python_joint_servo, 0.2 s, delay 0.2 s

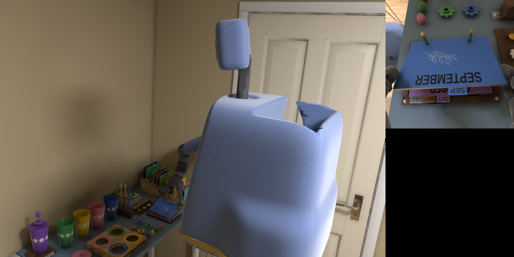R joints 61 63 -93 69 -56 37 102, 685 -546 56, -3 64 -77, 99 -6 -8, 152, tips 0 -88 175, 15 79 176, -15 96 174. Torso joints 916. Base. Camera -346 992 1034, 48 -84 -26, -86 -51 6
arm.servo_j([1.067, 1.105, -1.617, 1.210, -0.976, 0.647, 1.775])
arm.gripper.move(0.152)
arm.move_thumb(0.000, -0.088, 0.175)
arm.move_index(0.015, 0.079, 0.176)
arm.move_middle(-0.015, 0.096, 0.174)
torso.move(0.916)
base.move(0.000, 0.000, 0.000)

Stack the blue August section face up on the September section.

arm.servo_j([1.212, 1.164, -1.656, 1.330, -1.047, 0.517, 1.650])
arm.move_thumb(0.000, -0.094, 0.175)
arm.move_index(0.015, 0.094, 0.176)
arm.move_middle(-0.015, 0.100, 0.173)
torso.move(0.917)
